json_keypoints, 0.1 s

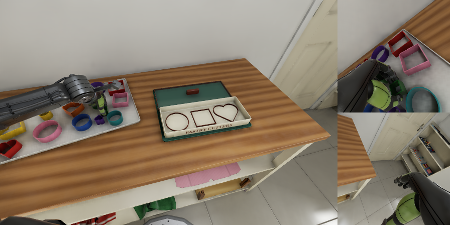R 329 -483 270, 1 0 -100, 87 -49 1, 96, tips 15 -12 123, 21 106 124, 4 106 125, -13 107 122, -28 104 102. L 495 364 32, 0 0 -100, -87 -49 0, 27, tips 15 -24 124, 24 -66 125, 6 -67 125, -10 -40 66, -21 -39 60. Base. Head 10 48. Camera 98 13 516, 66 12 -75, 17 -98 0
{"right": {"points": [327.7, -483.2, 390.1, 278.1, -455.1, 269.7, 379.5, -511.4, 270.5], "thumb": [14.9, -12.0, 123.1], "index": [21.1, 105.7, 124.2], "middle": [4.0, 106.3, 125.3], "ring": [-12.5, 106.7, 121.6], "little": [-28.1, 104.4, 102.2]}, "left": {"points": [494.6, 364.3, 152.2, 474.0, 352.1, 32.2, 515.1, 375.3, 32.1], "thumb": [15.1, -24.2, 124.5], "index": [23.8, -66.4, 125.4], "middle": [6.1, -66.6, 125.3], "ring": [-9.7, -40.2, 65.8], "little": [-21.2, -39.2, 59.5]}, "base": [0.0, 0.0, 0.000], "head": [0.174, 0.842]}

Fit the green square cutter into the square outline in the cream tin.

{"right": {"points": [327.5, -483.1, 390.2, 277.9, -455.0, 269.7, 379.2, -511.4, 270.7]}, "left": {"points": [494.5, 364.3, 152.2, 480.8, 356.0, 32.2, 508.2, 371.4, 32.1], "thumb": [16.2, -37.0, 121.7], "index": [22.8, -60.2, 123.7], "middle": [6.1, -62.2, 124.1], "ring": [-9.7, -40.2, 62.7], "little": [-21.2, -39.2, 57.6]}}
